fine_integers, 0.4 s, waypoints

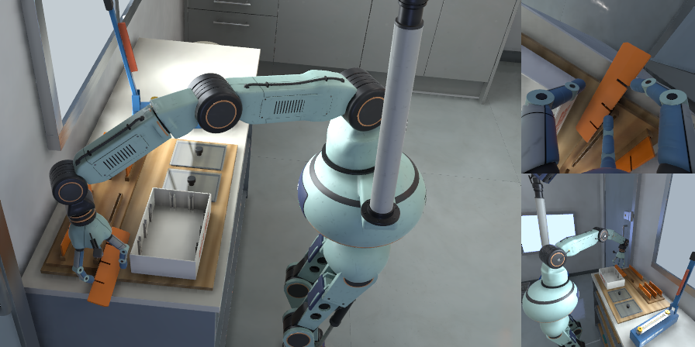R 560 312 66, -20 1 -98, 98 -1 -20, 74, tips 0 -46 147, 39 22 147, -39 23 147. Base. Camera 200 1283 1184, 1 -77 -64, -100 -7 7
56004,31224,6570,-21219,-20992,2120,7440,0,-4557,14696,3941,2227,14675,-3860,2265,14664,0,0,0

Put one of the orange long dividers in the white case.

57216,35315,5856,-22007,-21799,556,7741,0,-4657,14684,4082,2289,14653,-4060,2323,14650,-10,-2,0
